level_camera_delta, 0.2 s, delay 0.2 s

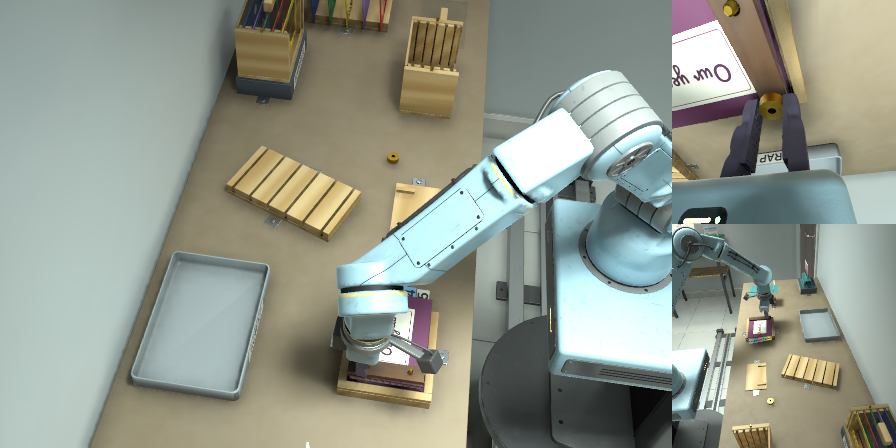R 68 992 529, 0 100 0, -21 0 -98, 20. Camera 1859, 2 78 62, 100 -3 0

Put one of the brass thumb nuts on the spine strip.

R494501506500608500480
